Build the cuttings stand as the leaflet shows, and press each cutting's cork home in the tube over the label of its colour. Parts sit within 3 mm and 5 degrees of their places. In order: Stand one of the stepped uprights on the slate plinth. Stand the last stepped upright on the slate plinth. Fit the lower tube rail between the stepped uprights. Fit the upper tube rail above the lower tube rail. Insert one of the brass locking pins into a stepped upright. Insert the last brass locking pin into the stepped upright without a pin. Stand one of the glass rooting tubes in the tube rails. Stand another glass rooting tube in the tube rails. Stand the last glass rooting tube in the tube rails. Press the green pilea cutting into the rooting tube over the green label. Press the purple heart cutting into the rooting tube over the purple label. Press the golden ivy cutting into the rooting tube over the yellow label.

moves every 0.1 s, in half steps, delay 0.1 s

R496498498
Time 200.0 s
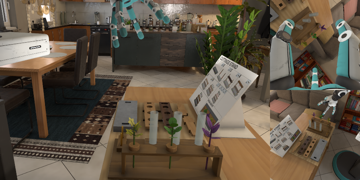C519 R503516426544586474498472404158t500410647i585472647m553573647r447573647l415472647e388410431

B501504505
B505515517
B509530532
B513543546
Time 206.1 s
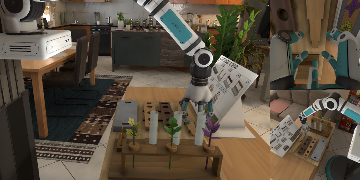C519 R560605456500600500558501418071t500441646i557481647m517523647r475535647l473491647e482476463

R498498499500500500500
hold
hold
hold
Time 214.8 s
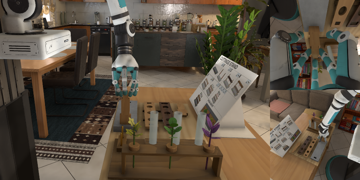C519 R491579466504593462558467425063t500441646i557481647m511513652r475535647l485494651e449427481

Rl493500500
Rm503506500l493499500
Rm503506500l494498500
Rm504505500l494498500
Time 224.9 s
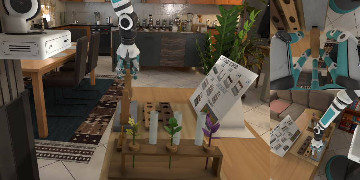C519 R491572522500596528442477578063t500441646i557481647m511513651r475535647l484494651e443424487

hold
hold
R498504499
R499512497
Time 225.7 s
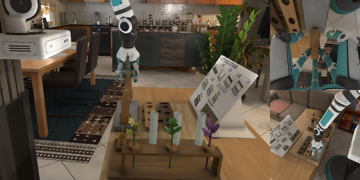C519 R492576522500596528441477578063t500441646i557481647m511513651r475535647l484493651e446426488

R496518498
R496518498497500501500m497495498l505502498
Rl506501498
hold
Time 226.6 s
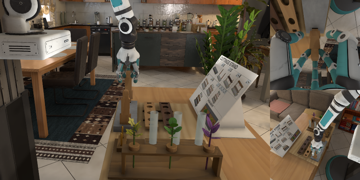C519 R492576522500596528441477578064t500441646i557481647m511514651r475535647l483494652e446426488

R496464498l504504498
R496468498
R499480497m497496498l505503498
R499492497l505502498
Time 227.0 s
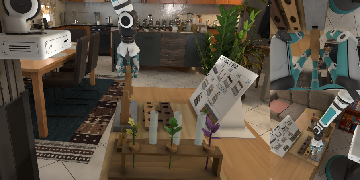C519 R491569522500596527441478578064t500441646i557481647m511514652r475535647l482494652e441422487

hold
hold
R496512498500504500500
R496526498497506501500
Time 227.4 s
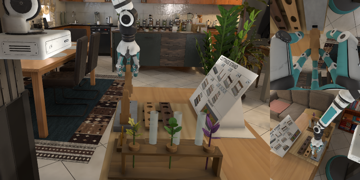C519 R492569522500596527441478578064t500441646i557481647m511514651r475535647l483494652e440422486

R497530497497506501500
R499528497
R499526497
R496526498
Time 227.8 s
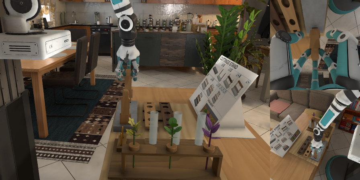C519 R492575522500597526445478580064t500441646i557481647m511514651r475535647l483494652e445425488

R496524498
R497532497
Rm499494498l505499498
R497528497l506497499
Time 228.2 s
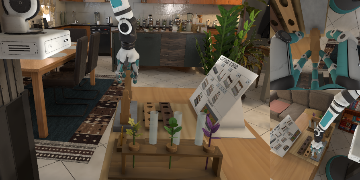C519 R491577522501596527444478580067t500441646i557481647m508520652r475535647l479500652e447427489

hold
hold
R499506497498500499500m494495498l509504497
hold
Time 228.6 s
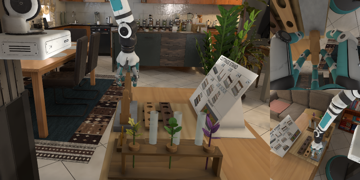C519 R491581522500596527445478580068t500441646i557481647m515519653r475535647l477493653e449429490

Rt500498501i503499500m496499499r498502501l503503499
Rt500491502i517494500m506513502r492511503l478494503
Rt500480502i532490497m520530501r482524503l443481497
Rt500476500i542487489m531542497r479528500l425474484
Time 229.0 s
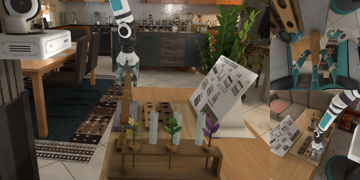C519 R491581522501596526444478580075t500437648i562480648m516522654r472538648l474493654e449429490

Rt500480498i535489485m530539492r481526497l436477476
Ri520493489m521527491l460486477
Rt500495499i510496492
Ri507498494r498503499l490497492
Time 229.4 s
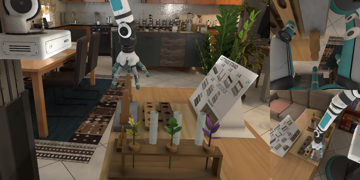C519 R491581522501596526444478580155t500412647i605466635m548567650r449570648l397467637e449429490

hold
Ri504499497
hold
hold
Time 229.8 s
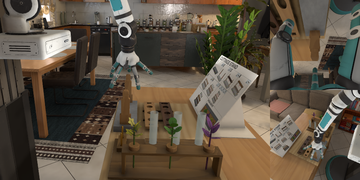C519 R491581522501596526444478580158t500409647i613464629m553573647r447572647l387463629e449429490

hold
hold
hold
hold
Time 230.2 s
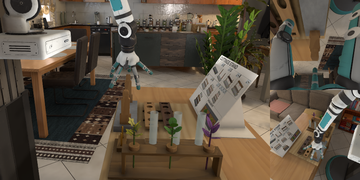C519 R491581522501596526444478580158t500410647i613463629m553573647r447572647l387463629e449429490

R498470499t500502500m499499500
R501442498502502501500t500505500m497496500r502497500
R505430494498514504500t500508500m496494500r504494500
R514438489496532509500t500509500m495493500r506492500
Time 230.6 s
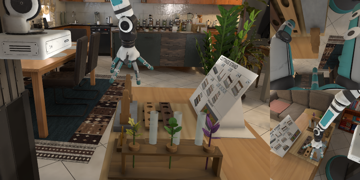C519 R492572521501597526448478583154t500415647i613463629m550568647r450569647l387463629e442423487

R526464488496550514500t500510500m494492500r506492500
R533492485494562517500t500508500m494492500r506492500
R535506481492568518500t500506499m494491499r506492499
R535508481492570516500t500505499m494491499r506492499
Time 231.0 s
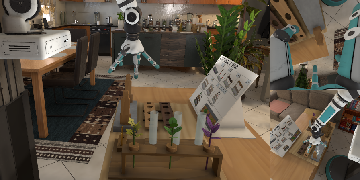C519 R498568519500597523483478596132t500425647i613463629m543560647r457560647l387463629e441423486

R535508481492572516500t500506500m493491500r506492500
R535508481492572514500t500507500m493491500r506492500
R535508481490572513500t500508500m493491500r506491500
R533508482491572511500t500508500m493491500r507491500
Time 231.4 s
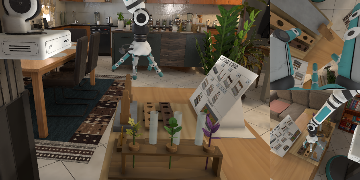C519 R506570515499599517536484592109t500433647i613463629m535549646r464550647l387463629e447426486

R534506483490572508500t500508500m493491500r507491500
R534506483490572508500t500508500m493491500r507491500
R535508481490572507500t500508500m497496500r503495500
R535508481489572504500t500509500m498496500r503496500
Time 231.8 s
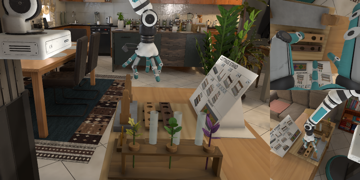C519 R514572510499600509583496556083t500445646i613463629m527538646r472539647l387463629e452431487

R538510480488572503500t500510500m498497500r502496500
R540516479488570501500t500501500m500499500r501499500
R554534474491558500500t500506499i498500501m495494499r505493499l502500501
R563554469494544499500t500502500i499500500m499499500r501499500l501500500
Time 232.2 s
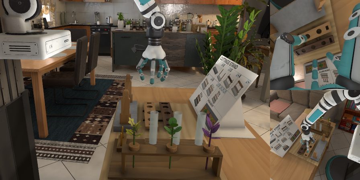C519 R522575506499600502599500515075t500451647i613463629m526535646r474536647l387464629e457434487

R566570466496526500500t500505500l500500499
R562576467498510499500t500505499i501500500m498497499r502497499l499500500
R550578472t500502500i501500500m501501500r499501500l499500500
R540578479r499501500
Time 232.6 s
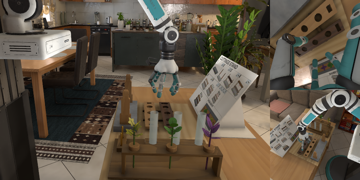C519 R536590499498600500600502499066t500458646i613463629m523532646r476533646l387463629e469449486

R524570487
R507556494
R498530499
R496508498502500496500
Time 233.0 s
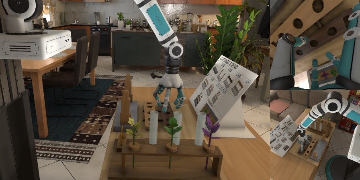C519 R540604497499600500600501499069t500457646i613463629m525534646r475534646l387464629e477462486

hold
hold
R497522497
R498546495498500499500
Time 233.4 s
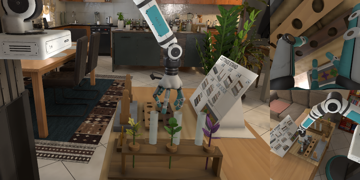C519 R540605497500600500600500499069t500457646i613464629m525534646r475534646l387464630e477462485

R498550495
R496534498
R496516498
hold
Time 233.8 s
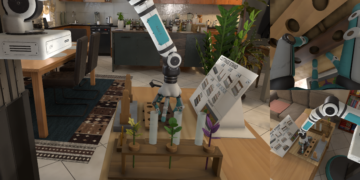C519 R540615497500600499600500499069t500457646i613464630m525534646r475534646l387464630e479469486

R499498497
hold
Rt500501500m500499500r501499500
R498498499t500504500m498497500r503496500
Rt500508500m495494500r505494500
Rt500510500m494492500r506492500
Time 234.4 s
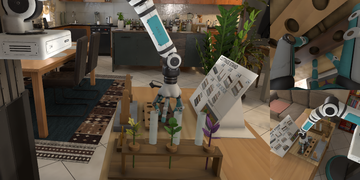C519 R540615497500600499600500499064t500460646i613464630m524533646r476532646l387464630e480470486

Rt500505500m494491500r507491500
Rt500504499m499498499r502497499
Rt500514494i498501502m494491495r506490495l502501502
Rt500525488i495502505m490485491r509484491l505502505
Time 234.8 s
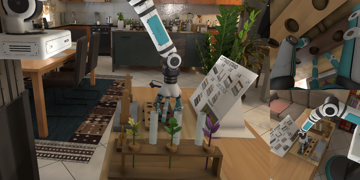C519 R540615497500600499600500499056t500462647i613464630m520529647r480529648l387464630e480470486

Rt500526487i493502506m489482491r511482490l508502506
Rt500527487i493502506m490481491r511480490l507502506
Rt500526488i494502505m491481492r510480491l506502505
Ri494502505r509480491l506502504
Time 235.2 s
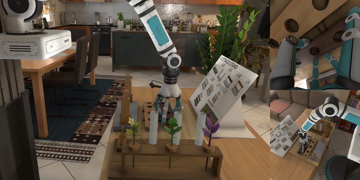C519 R540615497500600499600500499052t500465646i606465635m518529645r482529646l394466636e480470486

Rr508479491
R499494497
R499474497m492480492l506503504
R498450499
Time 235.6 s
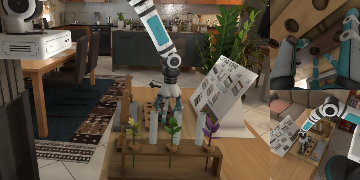C519 R540615497500600499600500499052t500465646i604466637m518529645r482529646l397466637e480470486

R498428499
R496414498i495502504m493480492r507478491l506503504
R498398499
R498390499
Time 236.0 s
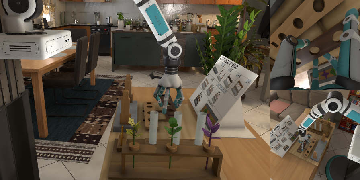C519 R540601497501600499600499499052t500465646i604465637m518528646r482529646l398466638e475459485

R495388497
R488390497m494479491r506478490l506503504
R465402495
R435420492501500503500
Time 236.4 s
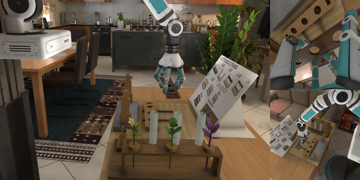C519 R539578497501600500600499499052t500465646i603465637m519528646r482528646l399466638e466444484

R409452491r505477491
R395478489
R389496489498500504500
R389500489t500527487m495479492r504477491
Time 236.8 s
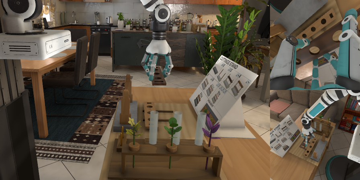C519 R522567496500600500600500499052t500464646i603465637m519528645r482528646l399466638e453430482

R390500489501500503500
R397502490501500503500
R418510491
R448520494
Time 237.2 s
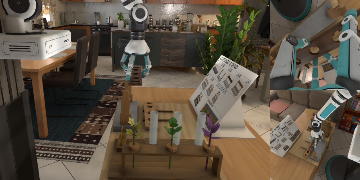C519 R496568494499600500600501499052t500464646i603465637m519528646r481528646l399466638e440421481

R476516495t500526487m497479492r503477491
hold
hold
R496496498
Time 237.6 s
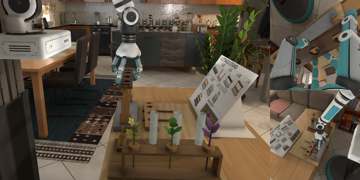C519 R492571494498600500600502499052t500464646i603465637m519528646r481528646l399466638e440421482

R496498498
R499508497
R500518496
R500524496m498479492r502477491
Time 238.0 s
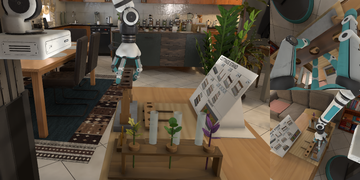C519 R492571494498600500600502499052t500464646i603465637m519528646r481528646l399466638e441422482

R499524497
R498528499
R498532499
R496534498
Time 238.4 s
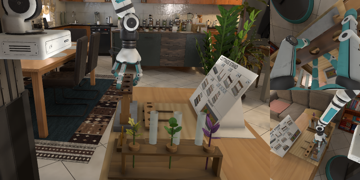C519 R492577494498600500600502499052t500464646i603465637m519528646r481528646l399466638e446425483

R497536497t500527487m499479492r501477491
R497542497
R496550498
R498554499
